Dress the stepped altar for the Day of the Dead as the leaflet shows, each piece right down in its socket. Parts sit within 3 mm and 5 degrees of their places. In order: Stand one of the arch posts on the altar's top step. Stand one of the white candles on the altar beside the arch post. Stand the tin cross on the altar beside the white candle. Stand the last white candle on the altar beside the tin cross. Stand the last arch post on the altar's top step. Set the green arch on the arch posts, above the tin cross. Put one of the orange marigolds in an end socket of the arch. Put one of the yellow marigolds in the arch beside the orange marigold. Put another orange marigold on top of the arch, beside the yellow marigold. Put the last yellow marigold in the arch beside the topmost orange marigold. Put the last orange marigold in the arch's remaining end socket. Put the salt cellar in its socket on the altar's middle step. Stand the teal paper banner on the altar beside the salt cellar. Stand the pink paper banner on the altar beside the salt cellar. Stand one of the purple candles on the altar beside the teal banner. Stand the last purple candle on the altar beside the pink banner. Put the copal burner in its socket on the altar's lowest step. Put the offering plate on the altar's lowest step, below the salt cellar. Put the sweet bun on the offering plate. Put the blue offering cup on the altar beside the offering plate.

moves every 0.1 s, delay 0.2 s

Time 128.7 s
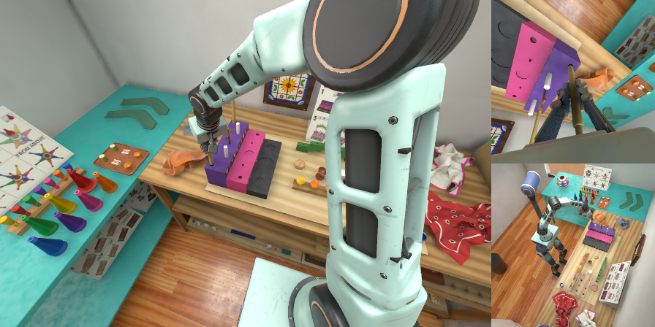C552 R466630365483594530413500450015e526514291

R500509500
R500512500
R500512499
R500512499
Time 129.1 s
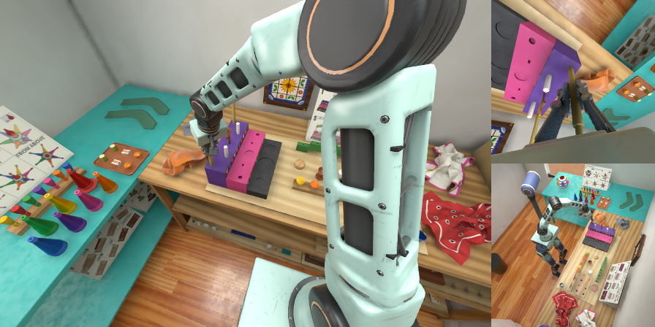C552 R466633365483594530413500450015e525515293

R500510500
R500507500
R500503500
hold
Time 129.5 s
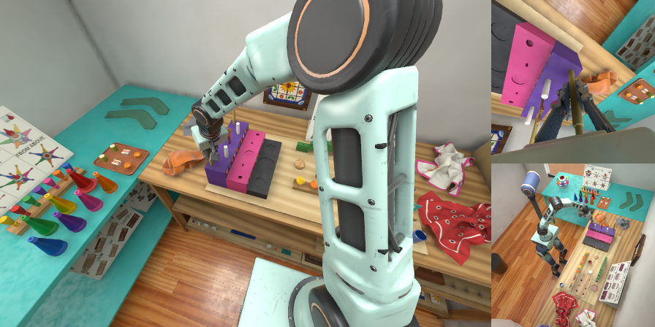C552 R466638365483594530413500450015e523517294

hold
R500501500499500500540
R500501500499500500540
R500501500500500500540
R500500500500500500540
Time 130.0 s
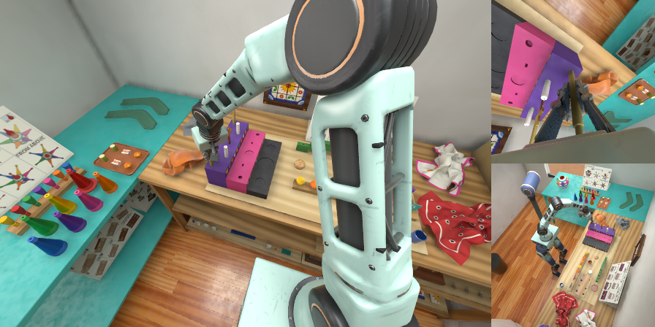C552 R466639365483594529413500450024e524517295

R500500500500500500540
R500500500
hold
hold
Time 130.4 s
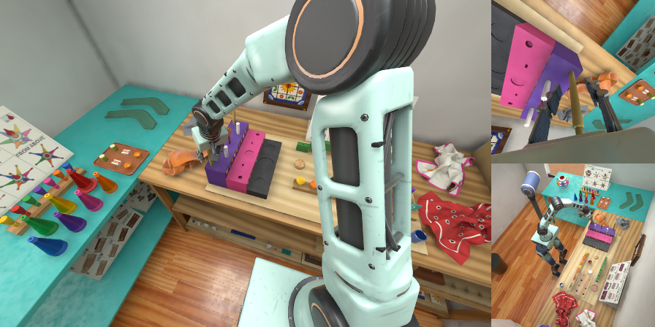C552 R466639365483594529413500450071e523517295

R501498498
R504495493
R508491487
R512485480
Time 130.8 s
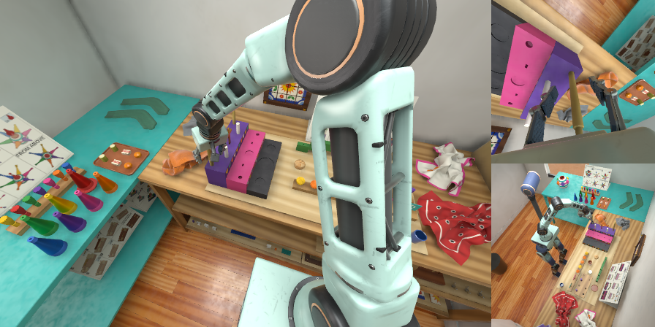C552 R467638363483594529413500450076e524516293

R517485480
R523489486
R533494496500502500500
R544497505499505500500
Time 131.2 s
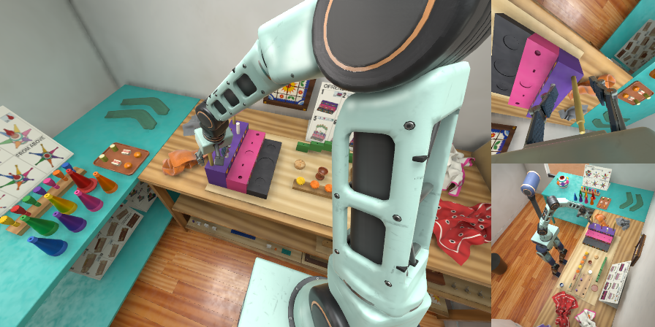C552 R473633357483594530413500450076e530510285

R551499510499507500500
R553502513500509500500
R553503514500510499500
R553503516500511499500
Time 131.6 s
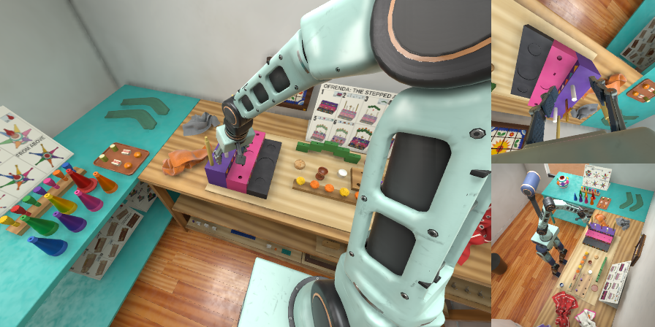C552 R492632358485594531410499457076e538507281

R554504517500512499500
R554505518500512500500
R551505517500512500500
R552506518500513499500
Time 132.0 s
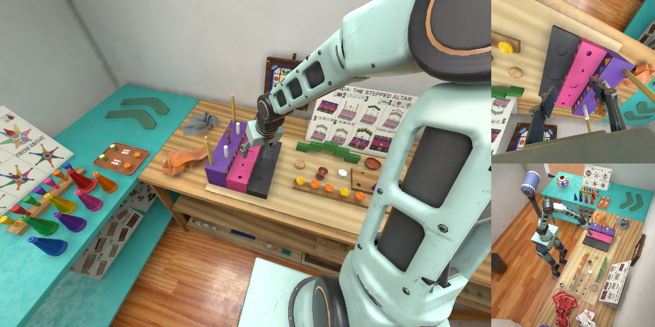C552 R518633366491594533403500475076e544508282

R552506518500513499500
R553506519500513499500
R552507519500513499500
R550508519500512500500
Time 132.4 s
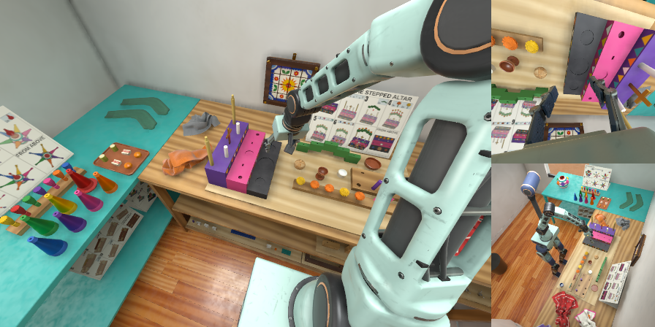C552 R542636374498594533400500494076e550511287

R551508519501512500500
R551508519501512499500
R550509520500511499500
R551510521500511499500
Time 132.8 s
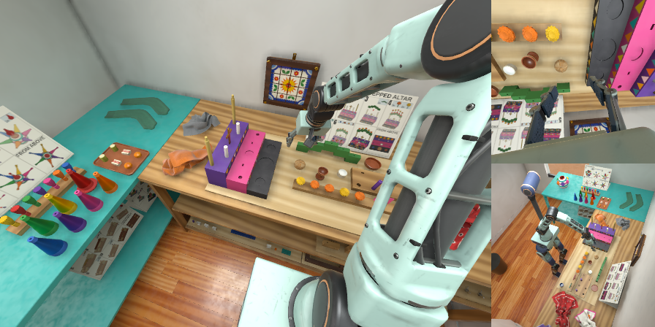C552 R563640383504594533401500512076e557516293

R550511520501510500500
R549512520501509500500
R547514521501506499500
R542517520501503499500
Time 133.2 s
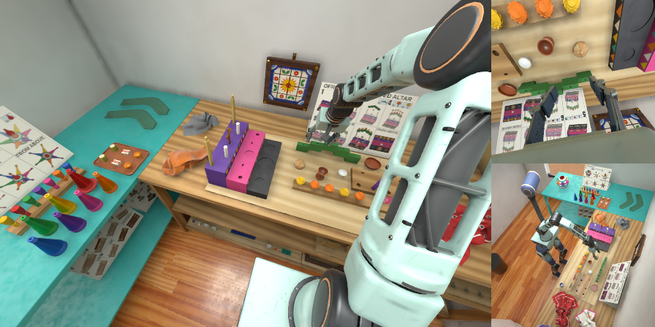C552 R586644392509594532404500527076e565525301

R533520518
R520523514
R508523510
R503521508
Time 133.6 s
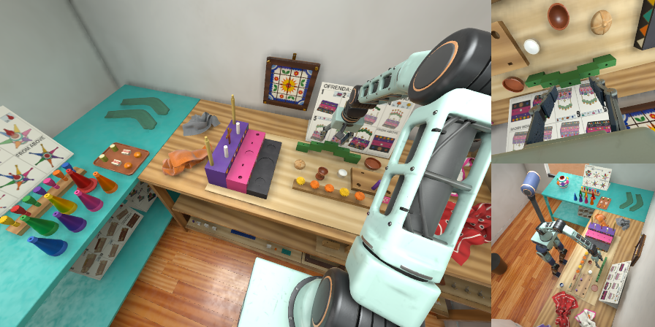C552 R600653399510594532405500530076e573536308

R501517506
R501511504500501500500
R500505502
hold
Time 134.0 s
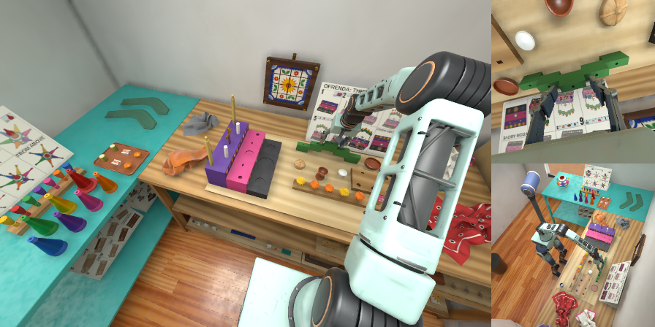C552 R601660402510594532405500530076e575542312

hold
R500500500
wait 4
R500500500500500500460
R500500500500500500460
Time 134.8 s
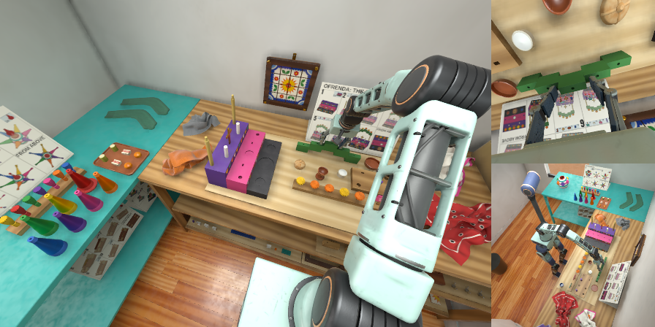C552 R602661402510594532405500531076e575542312

R500500500500500500460
R500500500500500500460
R499500501500500500490
R500500501500500500490
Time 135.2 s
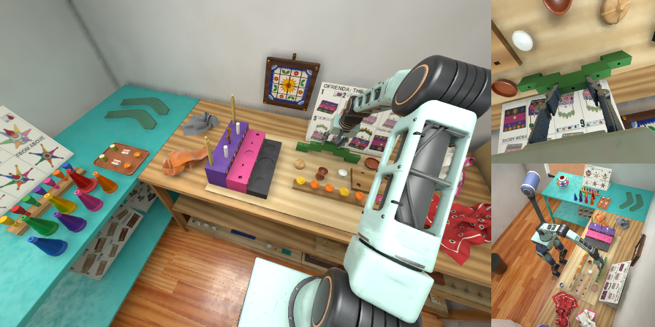C552 R602661402511594532405500531059e575542312

R500497500500500500490
R500491500
R499481500
R496472500
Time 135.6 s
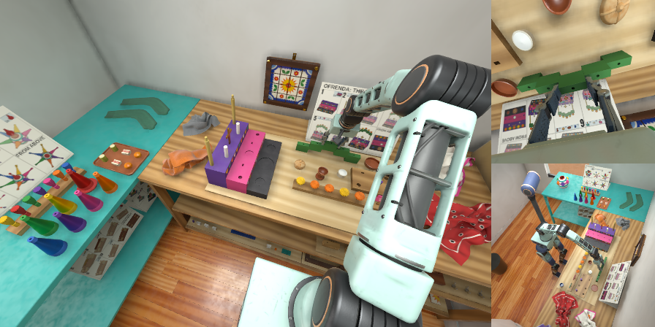C552 R601659402511594532405500531059e574541312

R488464500500497500500
R477459499500493500500e494477483
R468459498500489500500e494476482
R462460498500485500500
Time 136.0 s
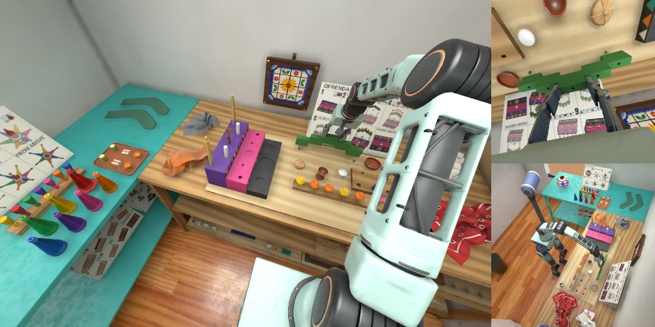C552 R594642402508594533403500524059e572533306

R459464499500484500500
R457465499500482500500
R457468498499482500500
R458470499499482501500
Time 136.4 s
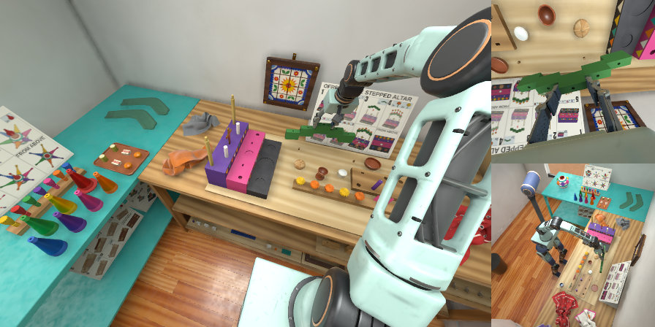C552 R576627401500594534400501499059e568524299

R459473499500481501500
R461474499500481501500
R461474498500481500500
R460475499500482500500
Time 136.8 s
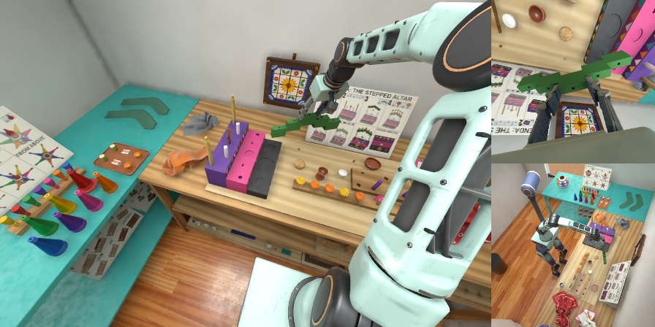C552 R558615401491594532404500471059e566520296

R459476499500482501500
R460477499500481501500
R461478498500481500500
R459478498500482500500
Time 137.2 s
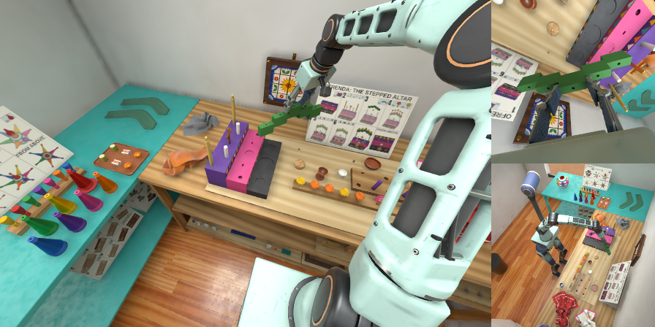C552 R543606400483594529415500448059e564519295

R457478498500482500500
R457478499500482501500
R455478499500481501500
R453478498500481500500
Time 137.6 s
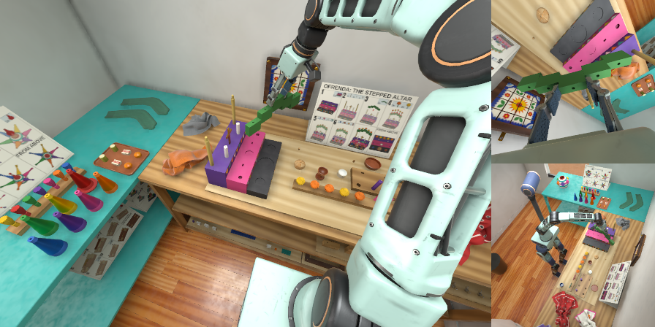C552 R522595399475594522435500424059e560520298

R451479498500482500500
R449479498500483501500
R448482498500485501500
R447484498501486500500
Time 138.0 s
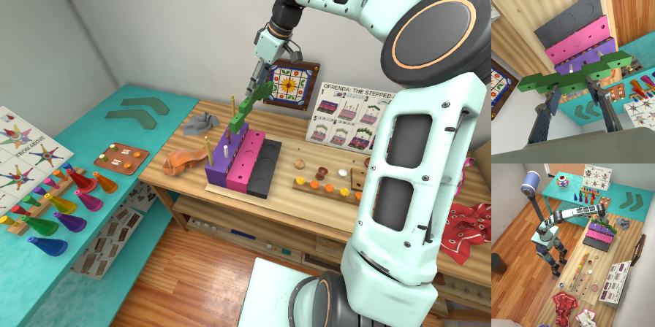C552 R503587399470594515455500411059e552525305

R450491498501490500500
R454500498500495501500
R466509499
R484516500
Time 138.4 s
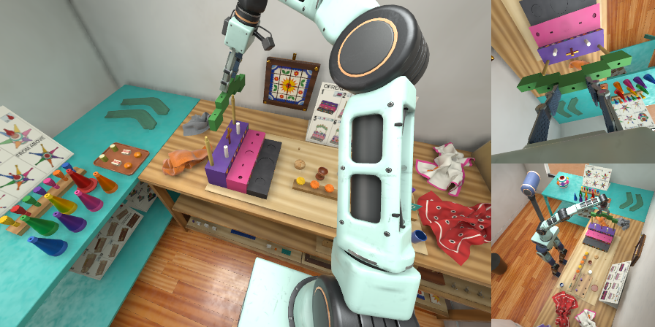C552 R479584397468594510470500405059e540530312

R496516499
R501511500e507501501
R500506500
hold
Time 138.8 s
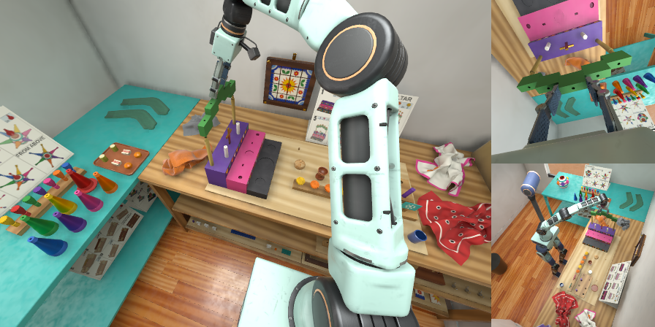C552 R477589398467594510470500405059e539531313

hold
hold
hold
hold
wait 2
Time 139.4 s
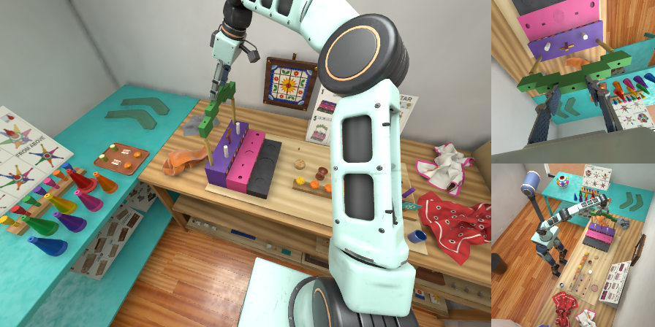C552 R477590398468594510470500405059e540531313

R500500500
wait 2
R501501499
R501502499
R501503500
R500504500
R500506500
R500506500
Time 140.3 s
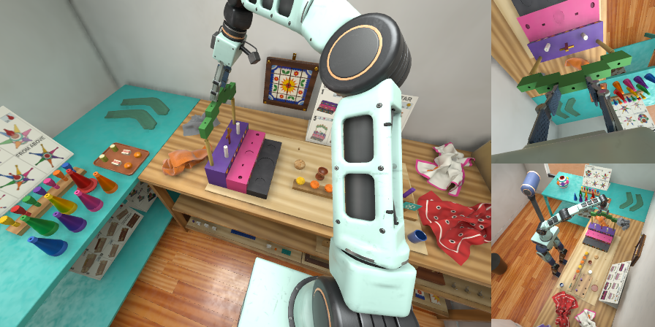C552 R477591397468594510470500405059e540531313

R500508500
R500510500
R500509500
R500505500
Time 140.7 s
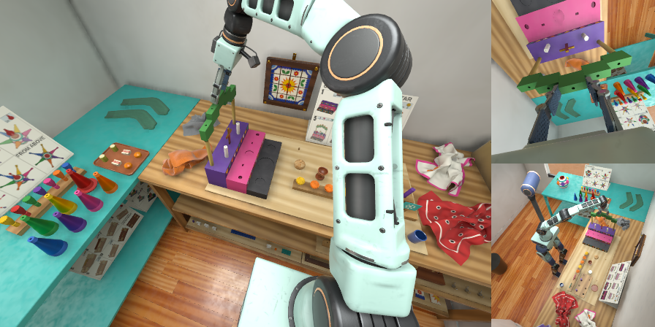C552 R477595397468594510470500405059e541532313

hold
R500501500
hold
hold
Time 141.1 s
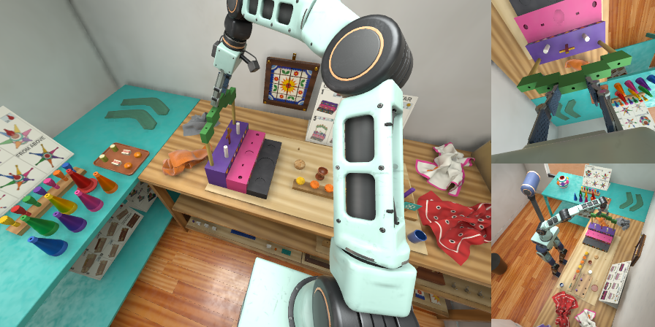C552 R477596398468594510470500405059e541532313

R500501500500500500517
hold
hold
hold
hold
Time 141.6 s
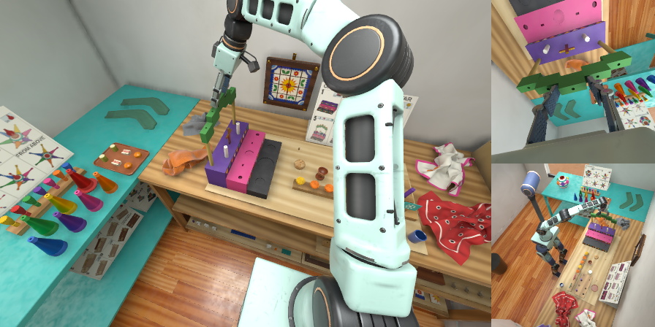C552 R477597397468594510470500405076e541532313

R500500500
R501497500
R503492499
R506485498
R508480497
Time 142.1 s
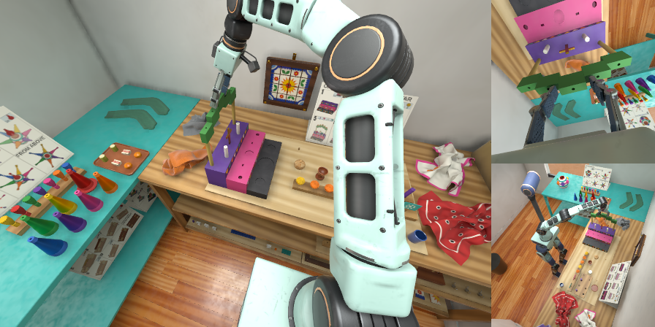C552 R477596397468594510470500405076e541531312

R513484493
R519496488
R527509483500501500500
R534519480500503501500
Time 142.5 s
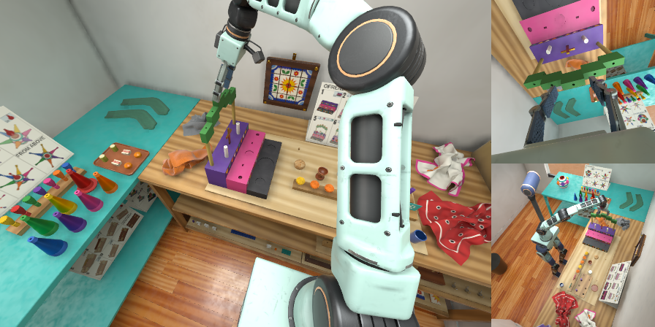C552 R482589395468594511469500405076e545527308

R537525478500504501500
R538527478500505501500
R539528478500505502500
R540527479500505502500
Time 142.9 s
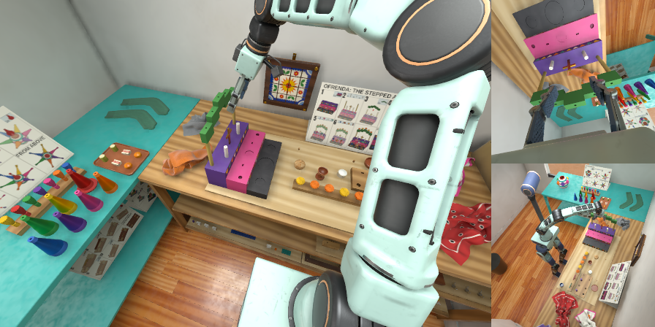C552 R499600385467593513464501407076e557518297

R540526480500505501500
R539526480500506501500
R540526480501506501500e520496480
R540526480501506502500
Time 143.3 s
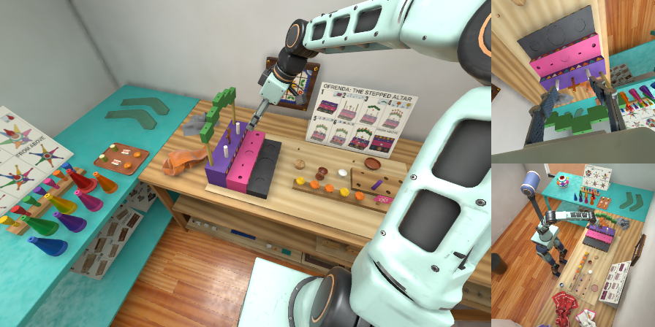C552 R516612376466592517456500410076e565514286

R541527480500506502500
R540526481500506501500
R540526481501506501500
R541526481501506501500
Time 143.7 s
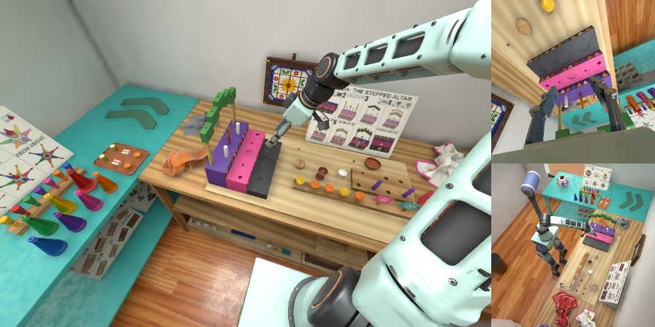C552 R534623367465591522448500415076e574514279

R542527481500506501500
R540527482500506501500
R540528482501506501500
R541528483501505501500
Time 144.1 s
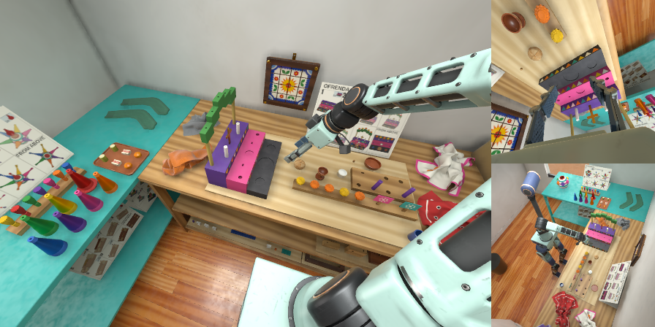C552 R552635359465590526440500420076e585516273

R540529484501504501500
R539530485501504501500
R536532486500504500500
R531534490
